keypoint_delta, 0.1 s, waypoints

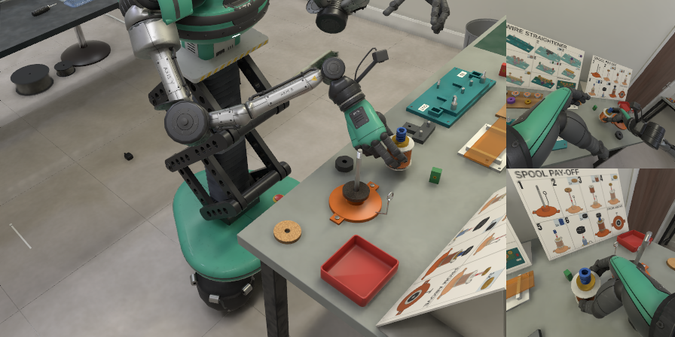R 261 719 829, 63 78 -1, -3 1 -100, 44, tips 15 16 124, 24 75 125, 6 75 125, -10 43 56, -22 42 51. L 324 534 1081, -57 49 -66, -74 4 67, 96, tips 15 12 123, 21 -106 124, 4 -106 125, -13 -107 122, -28 -104 102. Camera 779, -5 67 74, 100 7 0

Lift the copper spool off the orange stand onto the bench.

R501506500498500491502499519t503529493i499486497m500486496r500500500l501499501 L499499501
